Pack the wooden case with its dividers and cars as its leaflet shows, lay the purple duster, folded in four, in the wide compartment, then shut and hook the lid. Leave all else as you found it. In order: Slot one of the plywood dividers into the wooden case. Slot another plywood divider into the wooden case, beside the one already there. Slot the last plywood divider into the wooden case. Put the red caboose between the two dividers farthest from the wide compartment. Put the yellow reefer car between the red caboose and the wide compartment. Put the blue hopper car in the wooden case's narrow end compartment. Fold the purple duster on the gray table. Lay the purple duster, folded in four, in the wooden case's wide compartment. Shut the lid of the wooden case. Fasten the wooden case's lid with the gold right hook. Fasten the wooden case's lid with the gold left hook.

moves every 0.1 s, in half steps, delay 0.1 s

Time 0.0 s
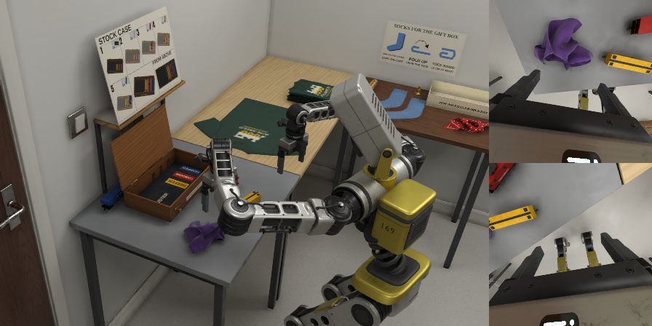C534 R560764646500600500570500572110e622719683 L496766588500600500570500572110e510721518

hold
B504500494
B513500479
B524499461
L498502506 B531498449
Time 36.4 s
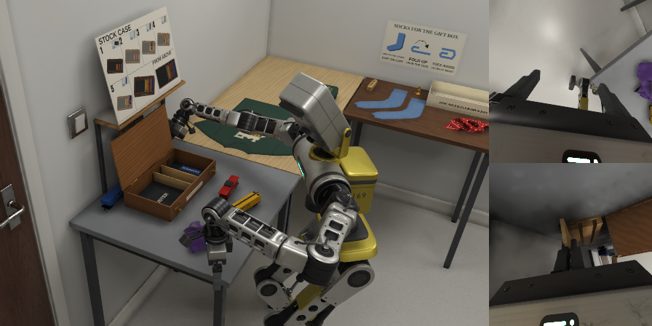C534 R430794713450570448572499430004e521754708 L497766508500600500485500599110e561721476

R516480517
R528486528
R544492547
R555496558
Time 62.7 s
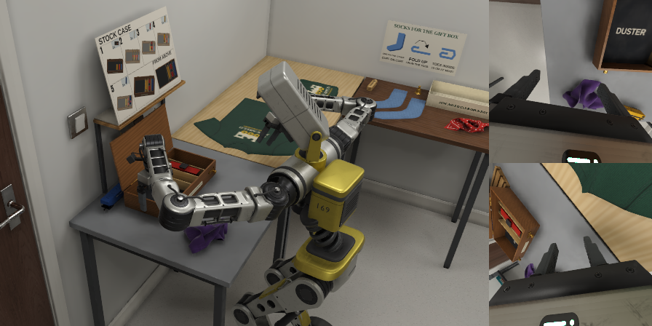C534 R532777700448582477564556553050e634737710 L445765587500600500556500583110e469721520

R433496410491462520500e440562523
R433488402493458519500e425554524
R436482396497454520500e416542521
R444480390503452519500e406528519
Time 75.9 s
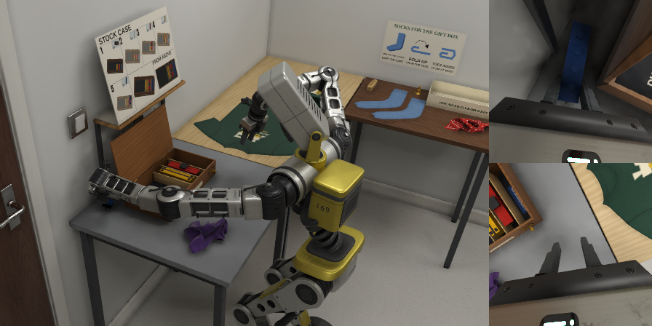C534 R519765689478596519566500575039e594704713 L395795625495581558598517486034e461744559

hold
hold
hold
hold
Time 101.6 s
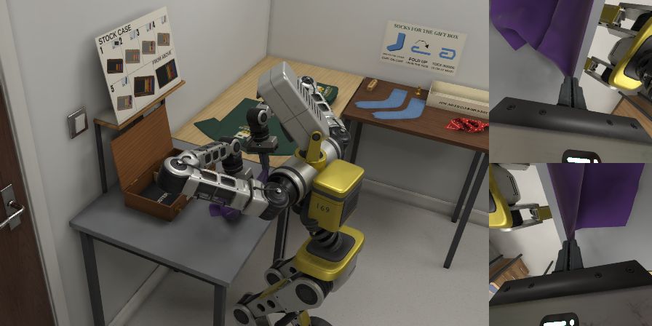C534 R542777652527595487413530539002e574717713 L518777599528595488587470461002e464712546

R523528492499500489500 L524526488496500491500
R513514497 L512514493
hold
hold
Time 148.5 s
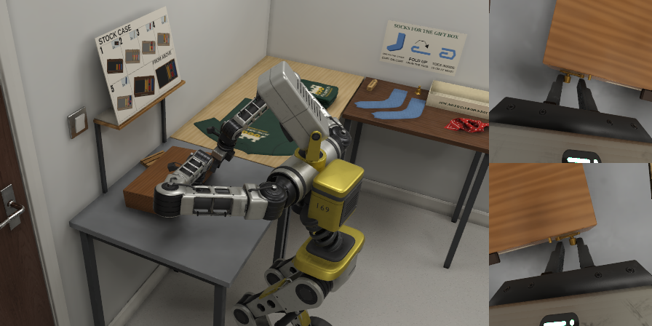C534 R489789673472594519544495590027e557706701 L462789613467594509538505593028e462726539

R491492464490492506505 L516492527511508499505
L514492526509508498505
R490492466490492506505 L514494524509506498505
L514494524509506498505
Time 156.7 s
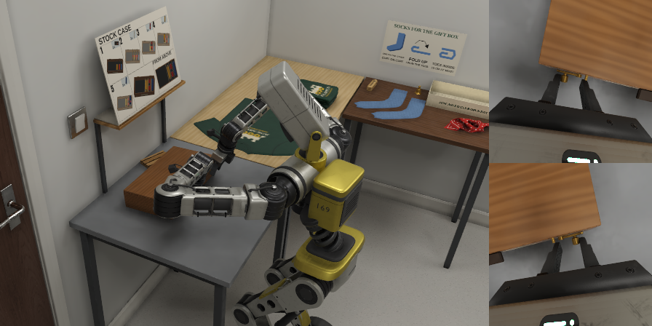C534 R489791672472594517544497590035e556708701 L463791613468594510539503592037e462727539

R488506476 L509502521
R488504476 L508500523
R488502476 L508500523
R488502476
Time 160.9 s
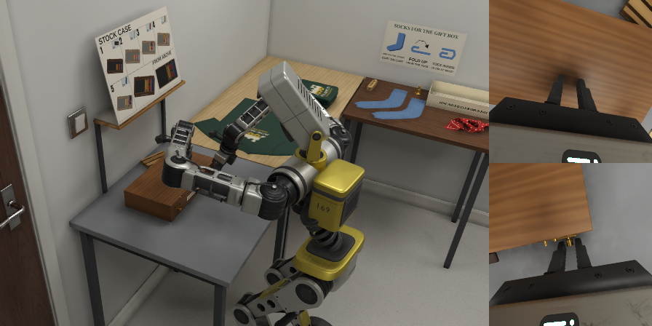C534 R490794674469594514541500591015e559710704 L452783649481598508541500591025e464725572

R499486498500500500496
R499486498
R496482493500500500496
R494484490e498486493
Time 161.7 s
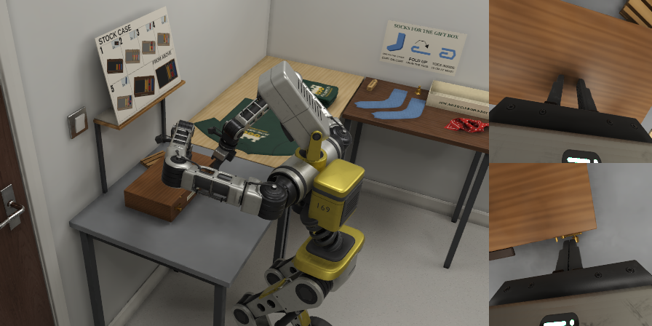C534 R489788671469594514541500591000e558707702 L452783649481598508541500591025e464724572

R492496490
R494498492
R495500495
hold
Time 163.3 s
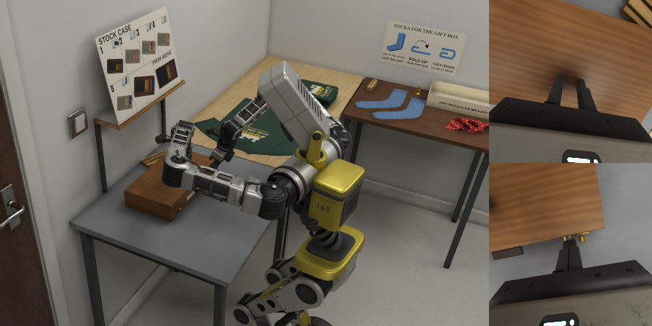C534 R488788669470594514541500591020e557707701 L452783649481598509541500591025e463724572

R509502519495502488500 L500522500
R509504519495500488500 L500524500
R506510518494500490500
R505518514496500491500 L501526498
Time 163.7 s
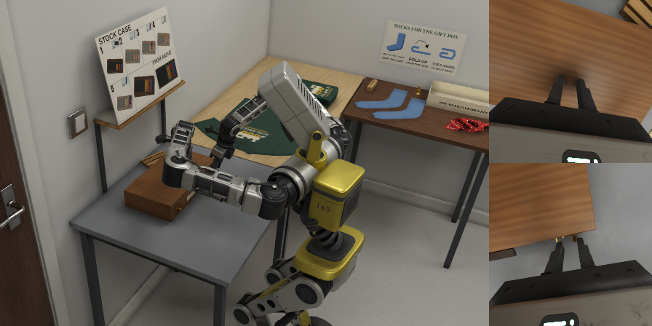C534 R490789673478597510541500591026e559709703 L452783649481598509541500591025e463725572

R502526509
R497530503
R495528503e494508498
R496522501e493504496
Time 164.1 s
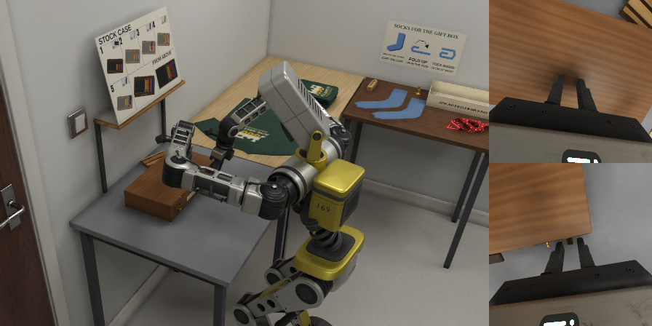C534 R490794674480598509541500591026e557712703 L452783649480598509541500591025e463725572

R498514501
R498506501
hold
hold
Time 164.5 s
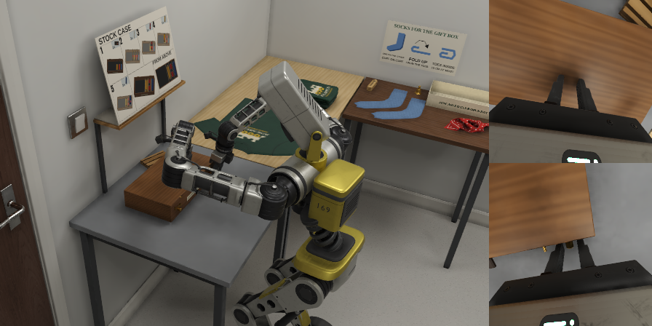C534 R490796674480598509541500591026e557712703 L452783649480598509541500591025e463725572

hold
R498502501498500499492
hold
R498502501500500500492
hold
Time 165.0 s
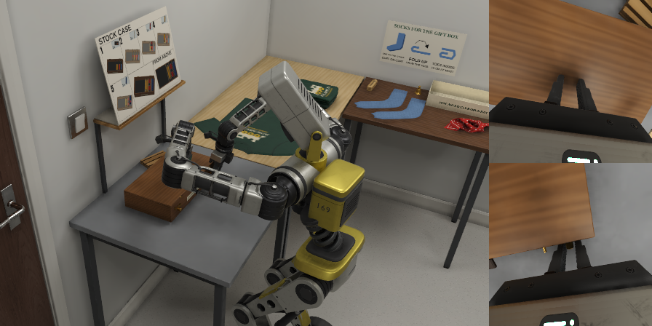C534 R490796674480598509541500591012e557712703 L452783649480598509541500591025e463725572

R500502500500500500495
hold
R500500500
R500496500
R500492500
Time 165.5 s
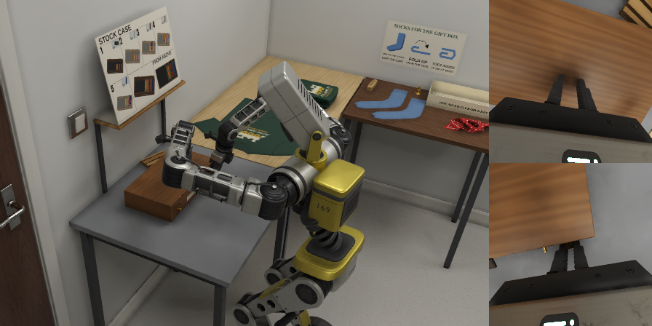C534 R490796674480598509541500591012e557712703 L452783649481598509541500591025e463725572

R498488499
R498486499
R499486498
R497486497
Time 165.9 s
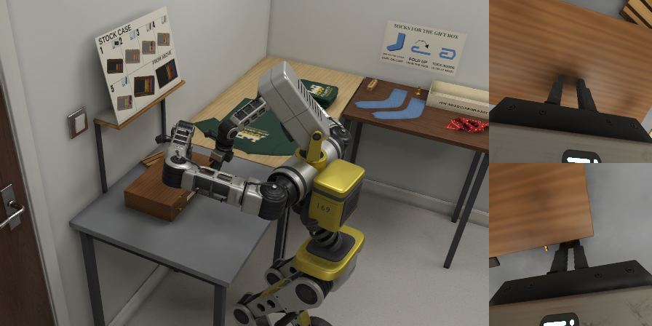C534 R490794674480598509541500591012e557711703 L452783649481598509541500591025e463725572

R497486495
R496484493
R494486490
R494488490
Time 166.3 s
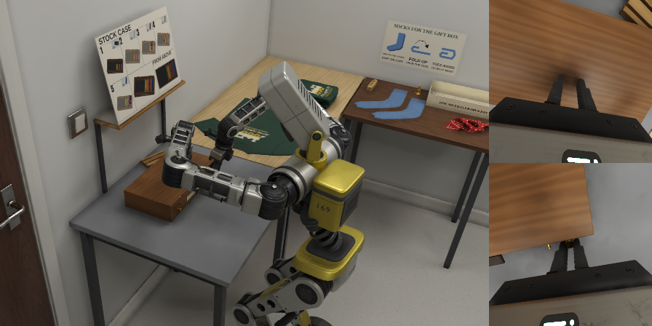C534 R490792674481598510541499591013e557710703 L452783649481598509541500591025e463725572

R493490488
R493492486
R492494483
R491494481
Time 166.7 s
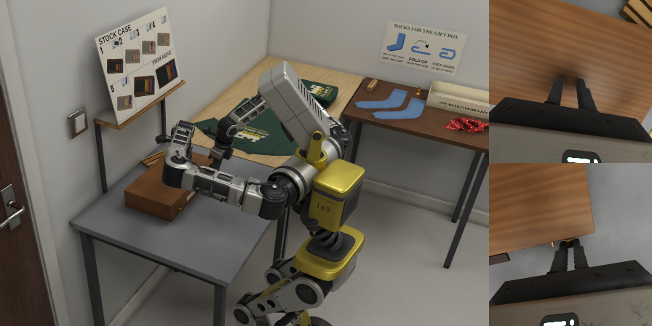C534 R489790673481598511542498591012e556709702 L452783649480598509541500591025e463725572

R489496479
R489498479
R489502479
R492506483
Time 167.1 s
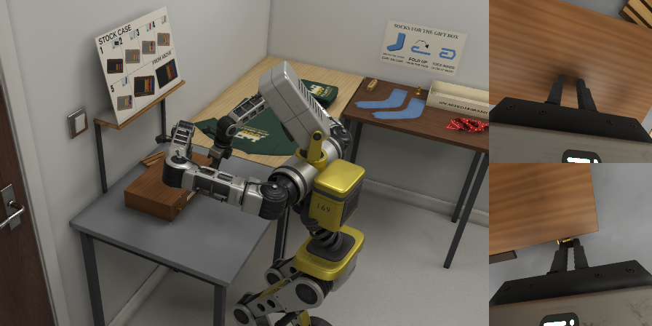C534 R488789671480597511542498591012e555709701 L452783649480598509541500591025e463725572

hold
hold
R493508488
hold
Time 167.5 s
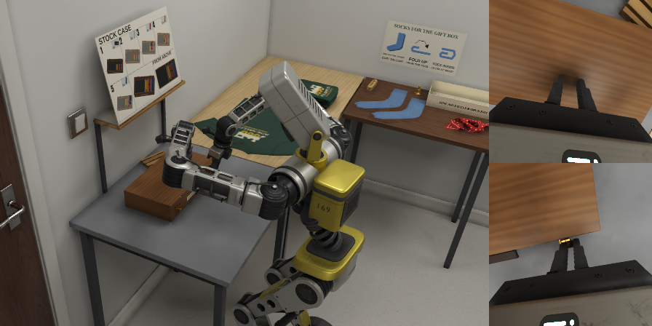C534 R488788671480597511542498591012e555709701 L452783649480598509541500591025e463725572

hold
R493508488496498501510
R493508488496498501506
hold
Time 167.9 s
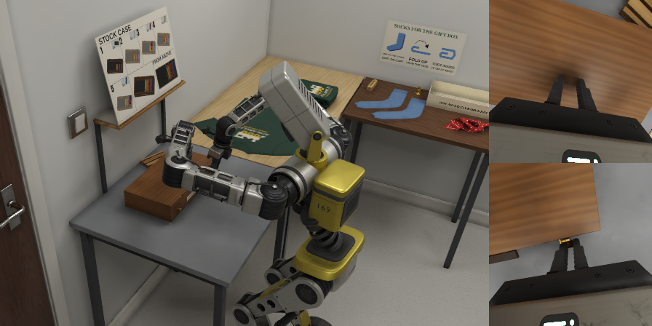C534 R488789670480597510541499591021e555709700 L452783649480598509541500591025e463725572

hold
hold
R496506493
hold
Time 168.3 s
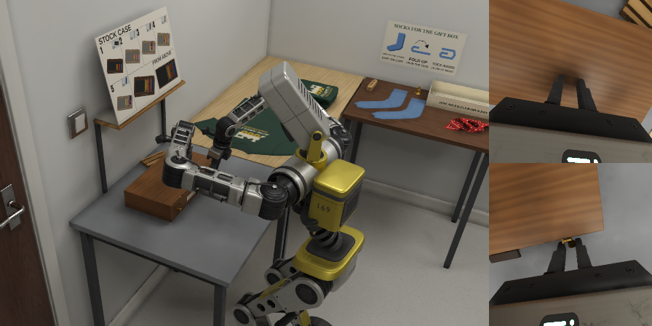C534 R488789669480597510541499591020e555709701 L452783649480598509541500591025e463725572

R494504490
R494504490
hold
R496506493
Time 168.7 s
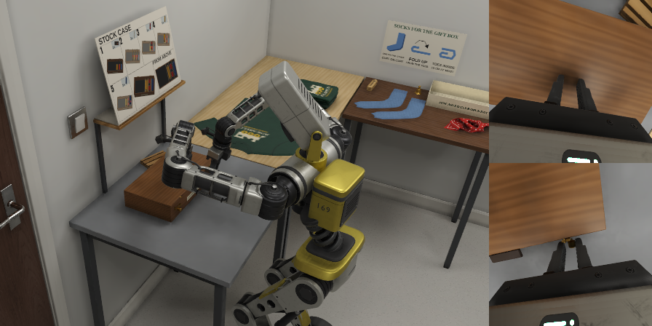C534 R487789669480597510542499591020e554709700 L452783649480598509541500591025e463725572

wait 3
R499504498498498499506
R503502505 L500524500
R504502509498500499500 L501514498
R503498505 L501500498
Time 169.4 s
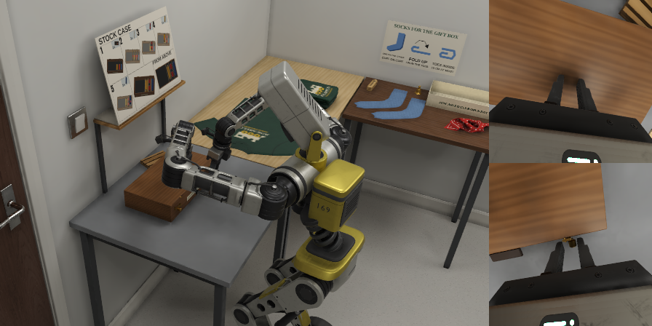C534 R488789669480598509541500591026e555709701 L452783649481598509541500591025e463725572

R509484496e509482498 L502480492
R515464490 L505462483
R495448488499500498500 L513470460
R466446489499500496500 L522490433e491486433
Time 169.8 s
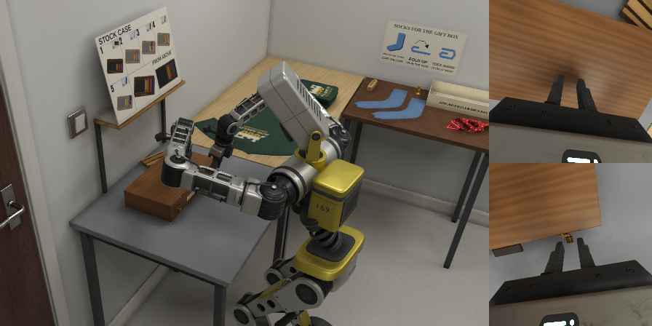C534 R490783668480598509541500591026e557705700 L453778646481598508541500591025e463722568

R435468481 L525500413e491488415
R418492472 L530502402500500500500
R412508466 L530504400501500502500
R412510466 L530508402
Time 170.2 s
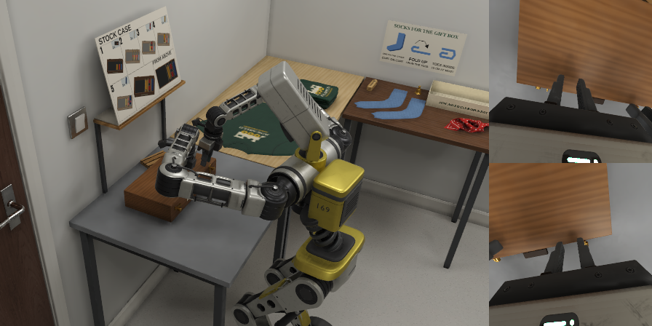C534 R475777663482598508541500591026e545708690 L459777627480598509541500591025e462721547

R417508468 L524520415
R426508474e448530437 L515536434
R447512482e465524452 L503552466
R468516489e477520469 L494560490
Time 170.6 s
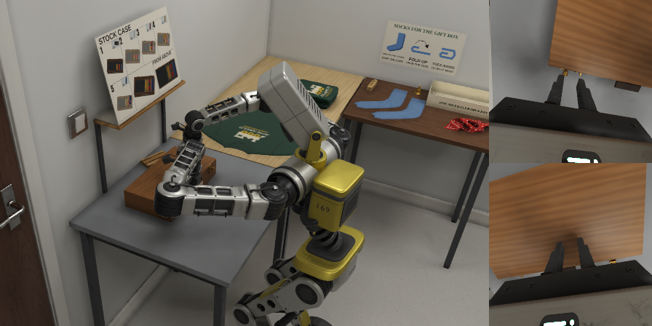C534 R458779657483598508541500591026e533715677 L463783610480597510541500591025e464725534

R484522498e489516487 L493552502
R494524498e495512497 L495540505
R498522499 L495530503
R500522500 L498524501
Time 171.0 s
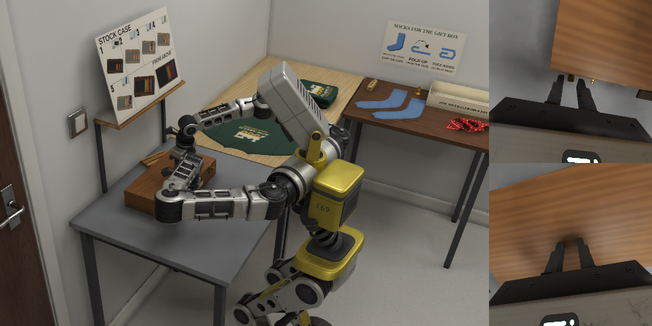C534 R455783656482598508541500591026e532717675 L462793610480598509541500591025e463729535

R500524500 L498514501
hold
L498502501
hold
L498502501
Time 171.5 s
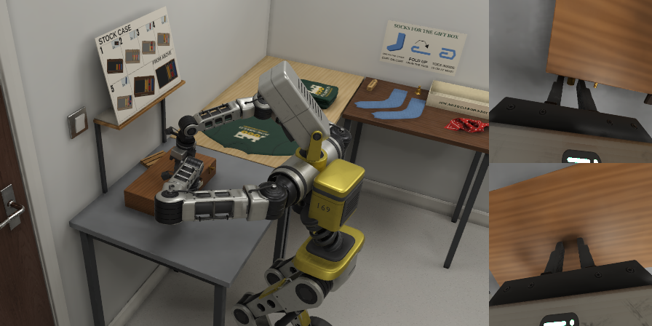C534 R455783656481598509541500591026e532717676 L462796610480597509541500591025e463730535

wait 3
L498502501
L496504501
hold
L498502501
hold
hold
L498502501500500500492
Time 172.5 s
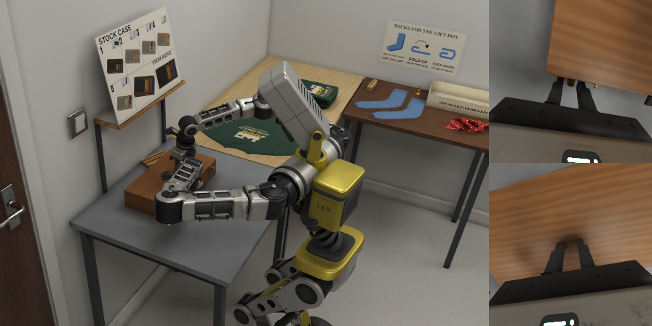C534 R455783656481598509541500591026e532717676 L462796610480597509541500591025e463730535

hold
L498502501500500500492
L498502499500500500493
L498502501500500500494
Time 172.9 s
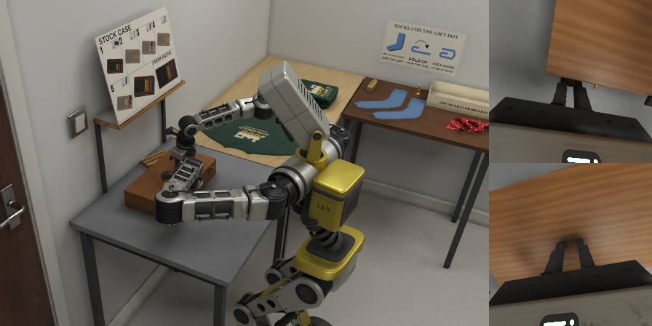C534 R455783656481598509541500591026e532717676 L461796610479597509541500591012e463730535

hold
L499500502500500500495
L499496502
L498492501
L499488502
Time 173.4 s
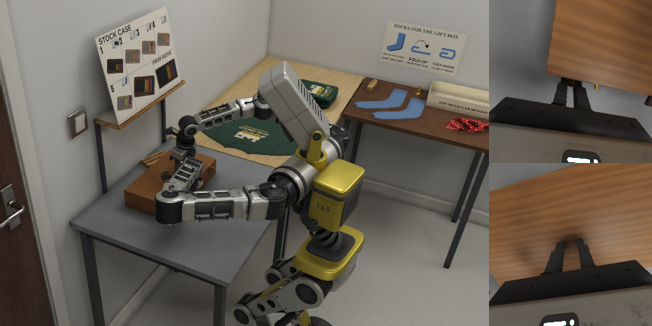C534 R455783656481598509541500591026e532717676 L461795610479597509541500591012e463730535

L499486502
L501484504
L500482506
L502484509
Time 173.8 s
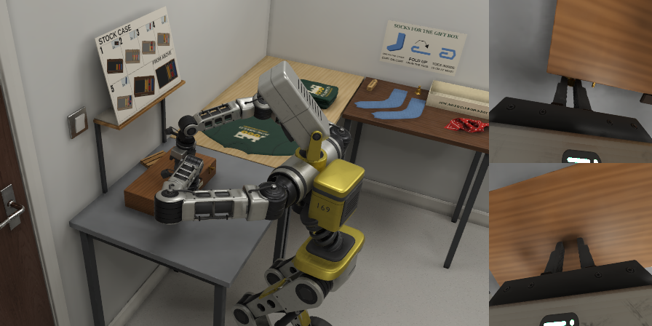C534 R455783656482598509541500591026e532717676 L462793611479597509541500591013e463729536

L502486509
L503490511
L505492514501500498500e498490514
L506492516e498490514
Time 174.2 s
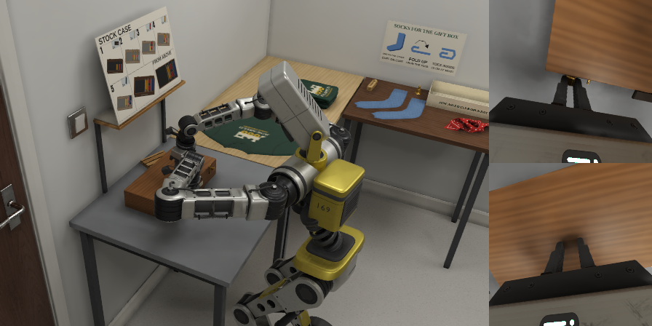C534 R455783656482598509541500591026e532717676 L462791612479597508540501591012e462727537

L506494518e498494514
L506500518
L506504516502500499510
L504504516502502499506
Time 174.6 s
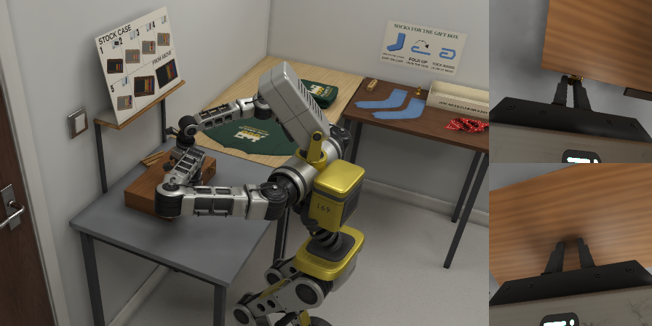C534 R455783656481598509541500591026e532717676 L463789614479597508540501592012e462726540

hold
L500508506502500499500
hold
hold
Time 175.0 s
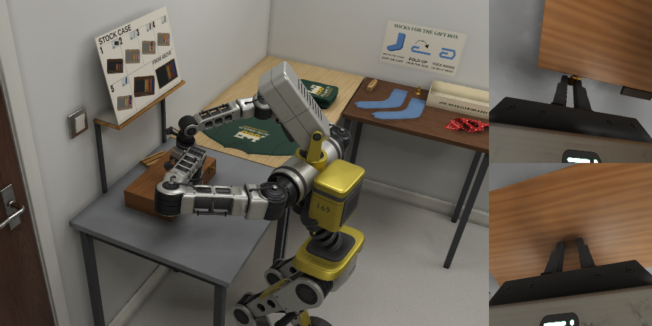C534 R455783656481598509541500591026e532717676 L464789615479597509541500591018e462726540

L499504502
L499502504
L500502506
L502502509
L502502509
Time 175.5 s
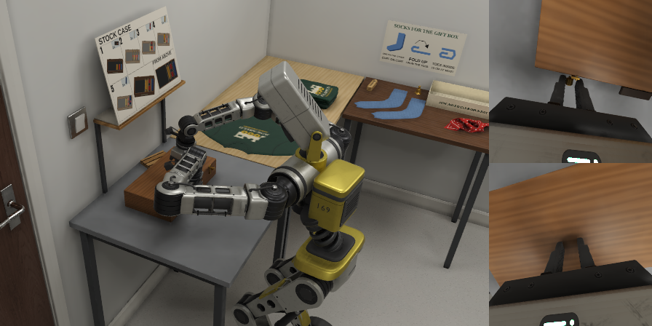C534 R455783656481598509541500591026e532717676 L464789616479597509540501591020e462726541

L502500509
hold
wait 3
L499500502502502499508
L497500497
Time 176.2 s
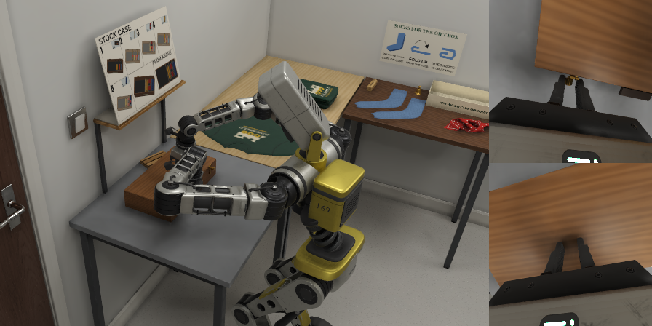C534 R455783656481598509541500591026e532717676 L464789616479597509541500591028e462726541

R500514500 L497500497
R500500500 L499500496
R504478501 L510490492
R510456503500500500524 L520478487500500500522
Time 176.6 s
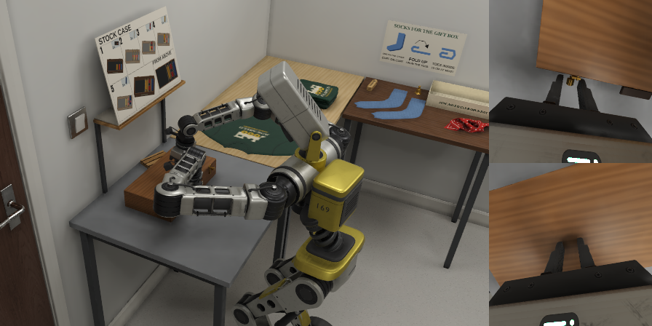C534 R455781656482598508541500591026e532716676 L464788615480597509541500591028e462726539

R530456510499500502500 L523468477499500502500
R551470518501500504500e542452546 L517464465501500502500
R572480525 L509458451503500505500
R586484527501500504500 L500452438502500507500
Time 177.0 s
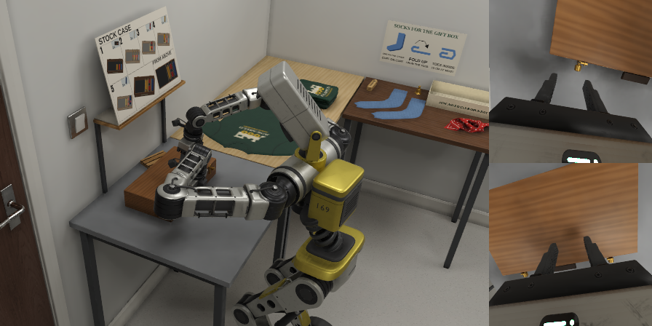C534 R466774659480598509541500591050e541707685 L468780607477597511541499591050e465723531

R589484530503500505500 L495454439502500507500
R591486530503500503500 L496460445500500506500
R592486528501500502500e578468548 L498472460
R590486528501500504500 L499482479501500502500
